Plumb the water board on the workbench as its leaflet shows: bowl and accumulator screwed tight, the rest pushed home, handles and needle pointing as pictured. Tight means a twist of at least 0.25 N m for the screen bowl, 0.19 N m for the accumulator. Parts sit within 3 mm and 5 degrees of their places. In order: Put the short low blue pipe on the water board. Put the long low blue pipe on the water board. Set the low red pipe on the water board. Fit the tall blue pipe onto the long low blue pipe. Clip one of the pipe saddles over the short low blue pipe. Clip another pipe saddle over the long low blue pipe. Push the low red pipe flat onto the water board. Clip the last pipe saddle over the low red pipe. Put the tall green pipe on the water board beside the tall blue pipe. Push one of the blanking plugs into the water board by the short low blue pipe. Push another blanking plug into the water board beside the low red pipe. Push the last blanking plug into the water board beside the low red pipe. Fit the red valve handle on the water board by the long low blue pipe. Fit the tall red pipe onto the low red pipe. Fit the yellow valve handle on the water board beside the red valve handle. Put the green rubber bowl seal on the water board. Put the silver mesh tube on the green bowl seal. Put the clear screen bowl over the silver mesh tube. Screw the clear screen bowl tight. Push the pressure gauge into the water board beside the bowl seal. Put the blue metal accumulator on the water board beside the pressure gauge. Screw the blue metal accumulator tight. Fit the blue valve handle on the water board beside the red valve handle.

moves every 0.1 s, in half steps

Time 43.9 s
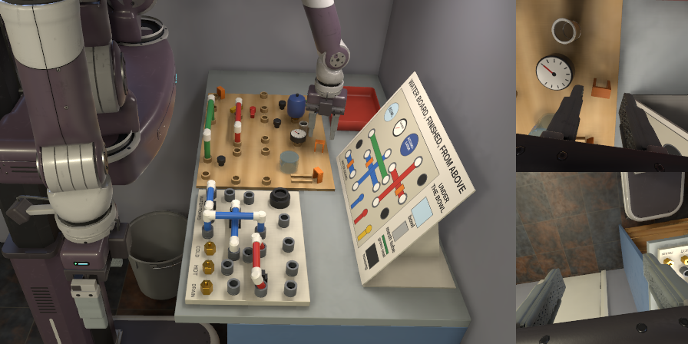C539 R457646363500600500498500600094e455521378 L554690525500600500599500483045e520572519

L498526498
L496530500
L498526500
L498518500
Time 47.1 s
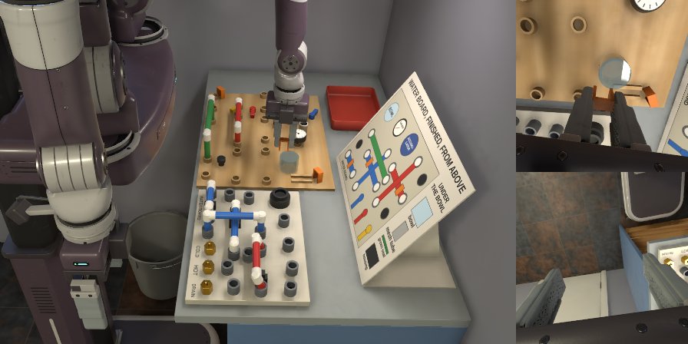C539 R457646363500600500498500600094e455521378 L529680502501600501600499490024e513555500

Re500500504 L389494409500492502500e483488402
L393494411500492502500
L393496409498492502500
L393498411498492502500
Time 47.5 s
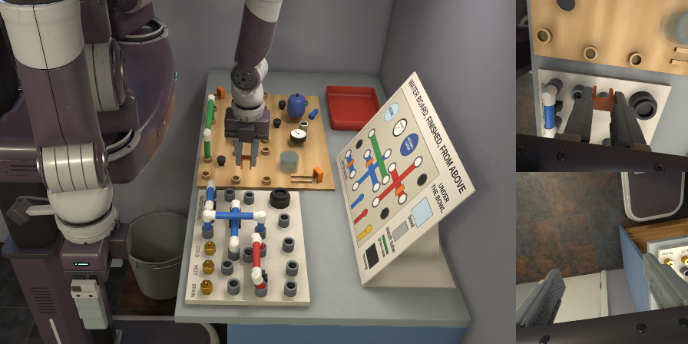C539 R457646363500600500498500600094e455521378 L503679479500600501600500497024e506553477

L407504425498494500500
L427512443498496502500
L450516463496496502500
L472514480
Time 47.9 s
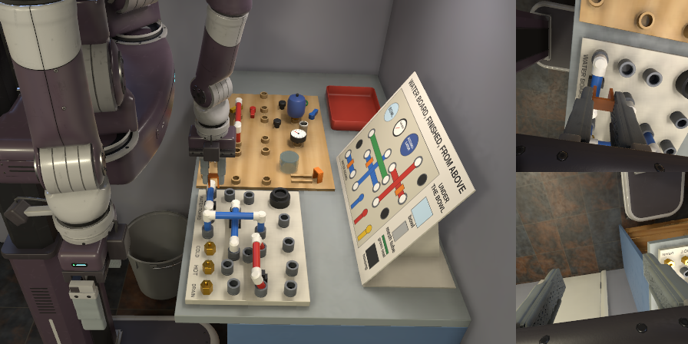C539 R457646362500600500498500600094e455521378 L487681465501600501600499501024e494555459

L488508492
hold
hold
hold
hold
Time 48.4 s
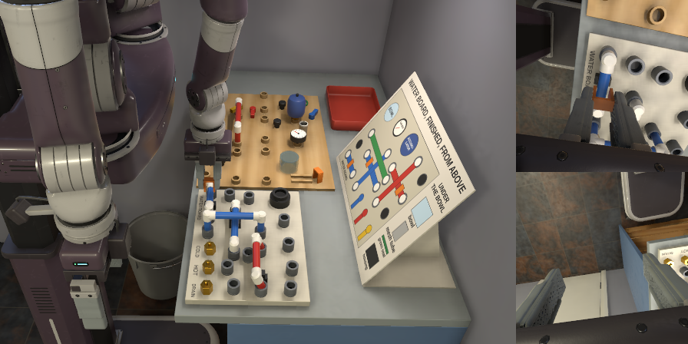C539 R457646363500600500498500600094e455521378 L486682464500600500600500501024e493557457

hold
L500500502
hold
L500500502
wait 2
L500502502
L500506502
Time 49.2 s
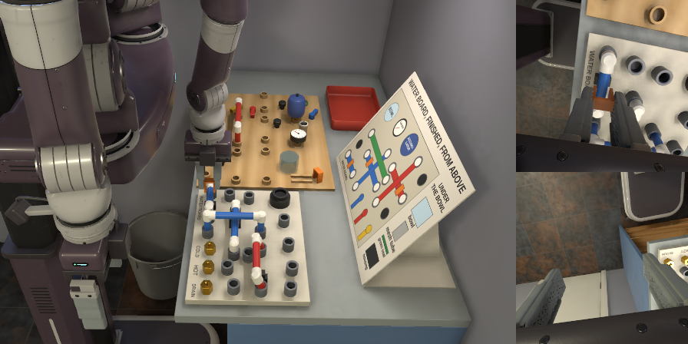C539 R457646363500600500498500600094e455521378 L486683464500600500600500501024e493557457

L500510500
L500510500
L500510502
L498510502
